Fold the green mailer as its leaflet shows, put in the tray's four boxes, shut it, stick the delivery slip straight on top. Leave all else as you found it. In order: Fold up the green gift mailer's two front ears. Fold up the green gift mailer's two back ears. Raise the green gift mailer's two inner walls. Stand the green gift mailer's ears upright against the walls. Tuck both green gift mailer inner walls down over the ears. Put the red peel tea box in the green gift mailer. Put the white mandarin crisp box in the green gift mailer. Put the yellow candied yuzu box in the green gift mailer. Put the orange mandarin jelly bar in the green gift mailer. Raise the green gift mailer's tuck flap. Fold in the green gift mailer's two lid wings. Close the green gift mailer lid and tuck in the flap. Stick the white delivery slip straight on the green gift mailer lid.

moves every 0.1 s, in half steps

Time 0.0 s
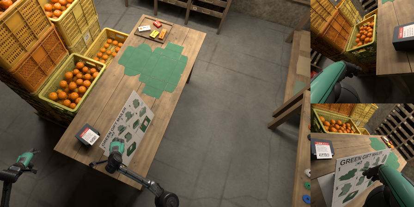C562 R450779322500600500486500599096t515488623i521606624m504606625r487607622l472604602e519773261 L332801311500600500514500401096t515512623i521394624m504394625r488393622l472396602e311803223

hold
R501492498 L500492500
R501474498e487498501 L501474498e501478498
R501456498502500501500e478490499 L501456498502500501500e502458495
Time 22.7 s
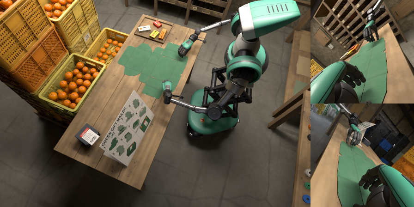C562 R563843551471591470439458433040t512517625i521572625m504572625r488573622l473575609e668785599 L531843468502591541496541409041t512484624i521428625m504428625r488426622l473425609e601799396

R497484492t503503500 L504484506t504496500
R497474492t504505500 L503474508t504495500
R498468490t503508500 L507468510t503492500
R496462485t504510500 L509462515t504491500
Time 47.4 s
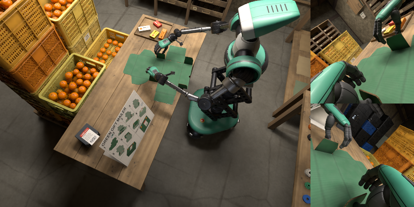C562 R511831541468593481420463453037t515520624i521572625m504573625r488573622l472575609e628794583 L499831494481593532547537420037t515480625i521428625m504428626r487427622l472425609e588799413

R485518441t502502500 L515518559
R486530448 L514534550
R490540458 L513542543
R494536469 L510538531
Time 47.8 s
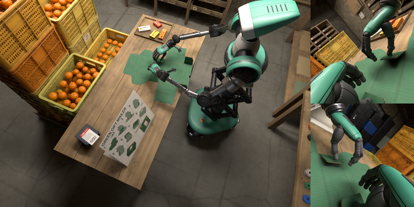C562 R508837531468593481420463453036t516522624i521572625m504573625r488573622l472575609e624797576 L502838505481593532547537420036t516478624i521427625m504428626r487427622l472425609e588801420

R504490495 L505488502
R515438524 L502438470
R531418549 L504418443t500500501
R545434560t499500500e542474563 L510434424
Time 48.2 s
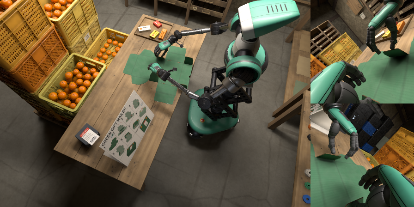C562 R513826537467593481420462453035t516522624i521572625m504573625r488573622l472575609e627796580 L503827497481593532547537420036t516478624i521427625m504428626r487427622l472425609e589800415

R559462568500494500500t499499500 L516460411503506499500t499501500
R566484574500486500500 L521482404503514499500
R571500576498482499500 L526498400502518501500
R573508577498480499500 L528506399502520501500
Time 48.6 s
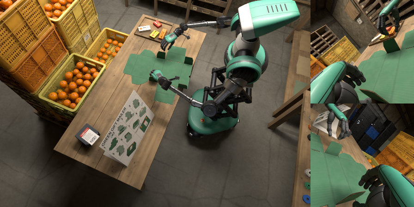C562 R527823552469592478425462446036t515521624i521572625m504573625r488573622l472575609e639790593 L508824477483592534539538416036t515479624i521428625m504428626r487427622l472425609e594797400

R573518577497480501500 L528516399503520499500
R571526576497480501500 L524526399503520499500
R567538576497480501500 L521538400502520501500
R562546576497482501500 L520546403502518501500
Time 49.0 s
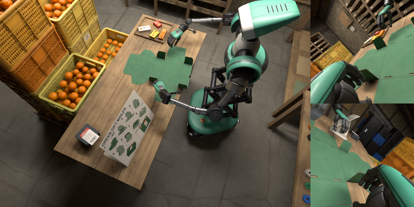C562 R541829568471591472434459436036t515521624i521572625m504573625r488573622l472575609e652787598 L513830457488592538526540412036t515479624i521428625m504428626r487427622l472425609e601795391

R560550576497482501500 L517548404503518499500
R559550573497482501500 L517548409503516499500
R546546554498488499500 L513544431502512501500
R529540533500492500500 L508540458500508500500
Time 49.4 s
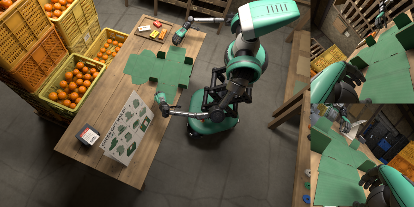C562 R552838580473591468442458431036t515521624i521572625m504573625r488573622l472575609e656788597 L516839440492591542517542411036t515479624i521428625m504428626r487427622l472425609e603795389

R512534517 L504536482
R504530506 L501530494
R500520500 L500518500
L500506500
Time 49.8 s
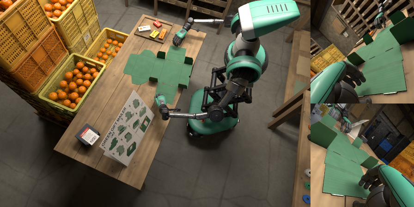C562 R553843582473591468443458430035t515523624i521572625m504573625r488573622l472575609e656790596 L516844439492591541516542411035t515478624i521428625m504428626r487427622l472425609e601795391

Lt500501501
hold
Rt500498500 L501504503t500502501
R493502490t500497500 L505504509
R490500482 L509502515t500503501
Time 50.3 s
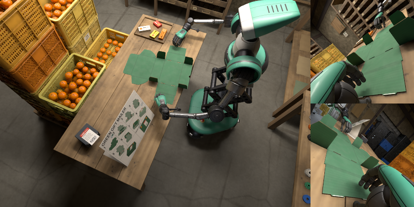C562 R552843581473591468443458430036t515521624i521572625m504573625r488573622l472575609e655790596 L517844439492591541516542411035t514478624i521428625m504428626r487427622l472425609e602796390

R489500475t500497501 L509504519
R491502476 L508504521
R494502475 L508504526
R494502475498498499500 L506504525t502503500
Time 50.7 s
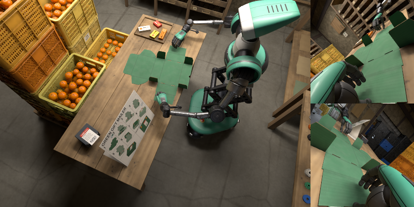C562 R551843576473591468443458430039t514519625i521572625m504573625r488573622l472575609e655791595 L518843443492591541516541410038t513481625i521427625m504428626r487427622l472425609e603796390

R497504483t501500500 L505506518t502502500
R498504490 L504506511t504499500
R499494493t504505500 L503496508t505496500
R497478492t505507500 L500482509t506495500e502494490
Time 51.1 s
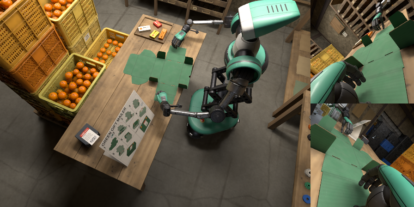C562 R550841575474591468443459429043t512514625i521572625m504573625r488573622l472575609e655791595 L519842445492591540516541410043t512486625i521428625m504428626r487427622l472425609e604797390

R496464489t505509500 L501466512t506493499e504490486
R498458486t505511499 L504456515t506490499
R497456477t506513499 L507454523t506488499
R494454469t506515498 L508454530t507485499
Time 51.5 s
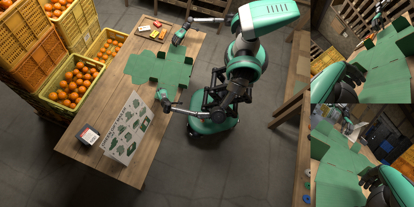C562 R550833572474591468443459429045t512513625i521572625m504573625r488573622l472575609e656788597 L519834447492591540516541410045t513488625i521428625m504428626r487427622l472425609e604794387

R490458458t507517498 L511458540t507483498
R490466458t508518498 L512466543t507482498
R499486488t508520497 L503486512t508480498
R506508525t508519497e505496502 L493508477t508480497
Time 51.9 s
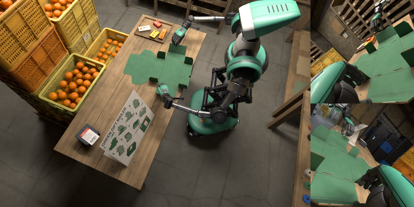C562 R549827569474591468443459429032t516526623i521572625m504573625r488573622l472575609e656786599 L520828450492592539516540410034t516476624i521427625m504428626r487427622l472425609e604793386

R510526546497494501500t506512498e497500501 L487524457503506497500t507486498
R513532550500486500500t500499500 L488530453503514499500t500499500
R513540543501478498500t496491502 L493542457500522500500t496509502
R511548534501474498500t495489502 L496548465497524501500t495511502
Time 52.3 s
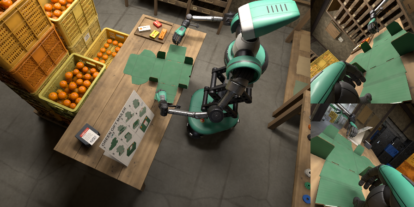C562 R552834579478591465452459423031t517527623i521572625m504573625r488573622l472575609e653787598 L518835441497591541506541409030t518473624i521428625m504428626r487427622l472425609e600793388

R507554519501482498500 L496554479498516499500t496508501
R503550508 L500552491498506499500
R502532501 L502532496
R502510501
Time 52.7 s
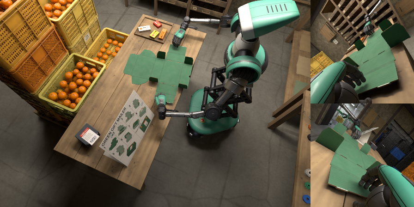C562 R552843580480591464456459420036t515522624i521572625m504573625r488573622l472575609e647790595 L518844439500591541501541409036t515478624i521428625m504428626r487427622l472425609e596794393

hold
hold
hold
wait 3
L501498498
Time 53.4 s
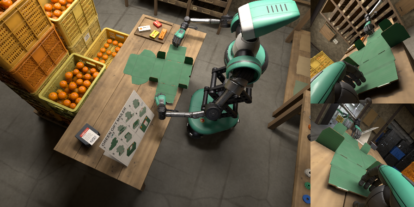C562 R553843580480591464456459420036t515522624i521572625m504573625r488573622l472575609e647790595 L518843439499591540501540409036t515479624i521428625m504428626r487427622l472425609e596793393

hold
hold
hold
R495500482 L507500519500502500500
R491500465500498500500i500501500r500499500l500499500 L513500534t500499500m500501500
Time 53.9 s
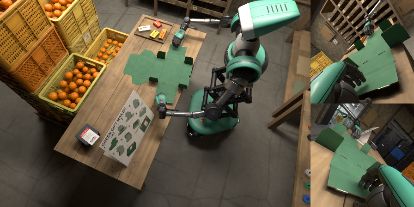C562 R552843578480591464456459420036t515522624i521572625m504573625r488573622l472575609e647790595 L519843441500591540501540409036t515479624i521427625m504428626r487427622l472425609e596794393

R491498456502496501500i500500501m500499500 L515500540500502500500i500501500
R491496461503496499500t500503500i500498500m500498500r500497500l500498500 L512496536498504499500t500497500i500502500m500503500r500503500l500502500
R491490465503494499500i500499500m501500500r500495500l500496500 L511490534496506500500i500501500m500501500r500506500l500506500
R493484471503494499500t501508499i500498499m500499500 L508484530496506500500t500493499i500502500m500502499
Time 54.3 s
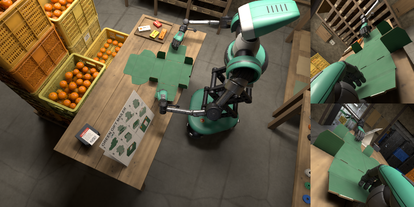C562 R550841570482592465459461418034t515523624i521571625m504572625r488569622l472572609e646791594 L521842448501592538498538408033t515477624i521429625m504430626r487431622l472429609e597795393

R495480476503496499500t501511498i500496499m500499500 L507482523t501489498i500504499m500502499
R497480481503498499500t501508498i500497499 L507478519498502499500t501491498e500492491
R499480487t500508498i500497499m500499499 L505478513t501492498i500504499
R500480489503500499500t500502500i499500500 L504480511497502501500t500498500i500501500
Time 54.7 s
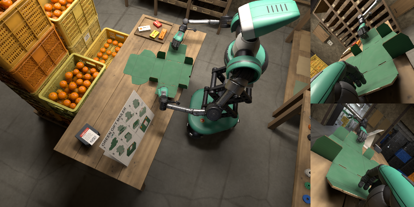C562 R550837567483593467460463416021t516533622i521567624m504570624r488568621l472570609e646790595 L523838452502593537497537407020t516467622i521434624m505432625r487433622l472431609e597794392

R500486491506498496500t500503499i500499500m500499500 L505486509493502501500t500497500i500501500
R499492493509496495500t500499500i500501500m500500501 L504492506488504501500t500501500i500499500
R501494494511496494500t501503499i500499500 L504494506488504501500t501497499i500501500
R502496495511496494500t501504499i500499500m500499500 L505496504488504501500m500501500
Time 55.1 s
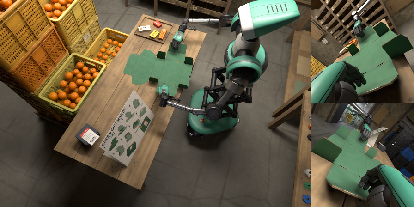C562 R550836565488596473460470413021t515532622i521567624m504570625r488568621l472570609e645789596 L524837453502596530494530405020t516467622i521434624m505432625r487433622l472431609e597793391

R502496496t501507499i500495500m500496499r500498500l500498500 Lt501493498i500505499m500504499r500502500l500502500
Rr500497500l500496500 Lr500504500l500504500
Rt500506499i500496500m500497500r500497500l500496500 Lt500494499m500504500
R499496497503500499500t500506499i500497500m500497500r500496500l500496500 L500496504498500499500t500495499i500502500r500503500l500503500
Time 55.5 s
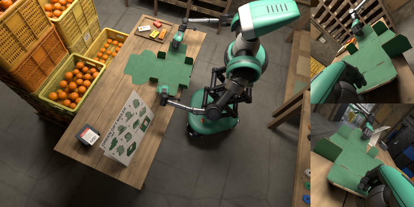C562 R550835565489596475461472412013t516536622i521562624m504566624r488565621l472567610e645788596 L524836453502596527493527404012t516464622i521438623m505436624r487437622l472435609e597792391

R497482488513500495500m500497500l500497500e491482511 L502480514487500501500t500495499m500502500l500502500
R494464475522500490500t501506498i500497499m500497499r500497500l500497500 L505462524475500502500t501494499i500502500m500502500r500502500l500502500
R492452470525500489500t501507498i500497499m500497499r500497500l500497500 L508454532473500501500i500502500m500502500r500502500l500502500
R491452467521500492500m500498500 L509452535476500500500t501494499i500502500m500502500r500502500l500502500
